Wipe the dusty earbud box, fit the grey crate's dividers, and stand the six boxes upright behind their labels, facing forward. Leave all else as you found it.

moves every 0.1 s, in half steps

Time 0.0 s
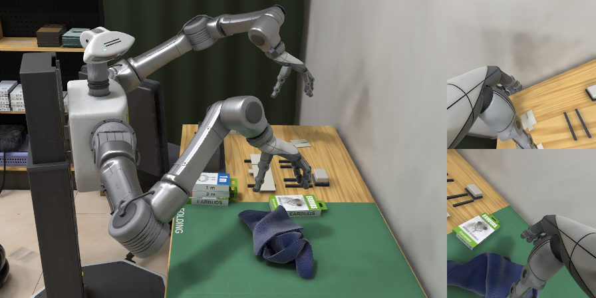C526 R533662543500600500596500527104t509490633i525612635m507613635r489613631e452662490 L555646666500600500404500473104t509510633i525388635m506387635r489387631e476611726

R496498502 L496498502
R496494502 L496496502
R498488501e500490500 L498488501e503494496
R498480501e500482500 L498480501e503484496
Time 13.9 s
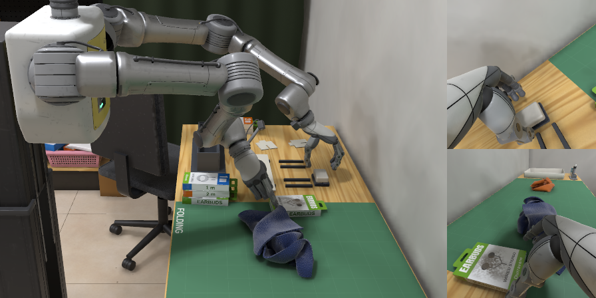C526 R535691578557582503503501400070t509492634i516611635m507547580r490544572e504593538 L576687620500600500400500499062t512488634i525410636m506410635r489410631e492599673

R500528498t501503500i500492501 L498532498t501495500i500505500m500505500r500505500
R500534498i500494500 L498542500t501495500i500505500m500505500r500505500
R498532498t500502500i499496500 L498538500t501496500i500505500m500505500r500505500
R496518498i500495500 L498520498t501496500i500505500m500505500r500505500
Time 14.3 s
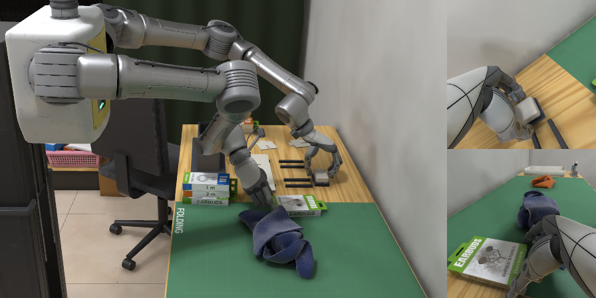C526 R535698578557582503503501400063t509495634i516602635m507547580r490544572e503599540 L576695620500600500400500499050t513482634i525416636m506416635r489416631e492604671

Ri500495500 L496504498i500505500m500505500r500505500
R498498498t499494499i500496500 L496498498t500497500i500505500m500505500r500505500
R498498498i500495500 Lt501497500i500506500m500505500r500505500
Ri500495500 Lt501497500i500506500m500505500r500505500
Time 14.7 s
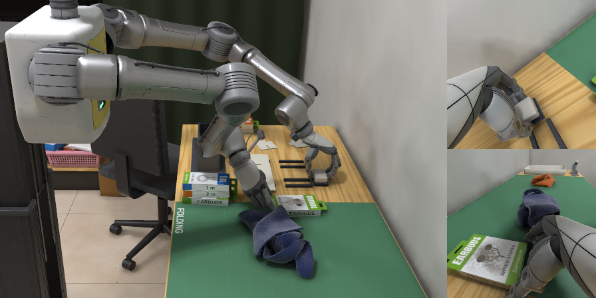C526 R535699578557582503503501400064t509491633i516596635m507547580r490544572e503600540 L576696620500600500400500499040t514478634i525423636m506422635r489422631e492604671

Ri500495500 Lt501496500i500506500m500505500r500505500
Ri500495500 Lt500501500i500501500m500505500r500505500
Ri500495500 L494486492500494500500t500495499i500503499m500501499r500501500
Rt500504501i500499500 L490472486500486500500t501486498i499507498m500502499r500502499
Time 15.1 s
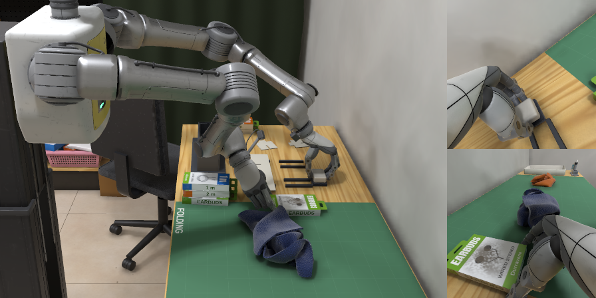C526 R535699578557582503503501400063t509489633i516590635m507547580r490544572e503600540 L576696620500600500400500497037t514480634i525426636m506426636r489426632e492604671

Rt500509502i500496500m500500499r500500499 L487456472500474500500t502478495i499511497m500503498r500502499
Rt501514503i501491500m500500496r500500497 L479444457500460500500t502478495i499512497m500505498
Rt500513503i501488500 L474444443500446500500t502478495i499513497m500507498
Rt500511502m500500497r500500497 L470454433502436500500t502478495
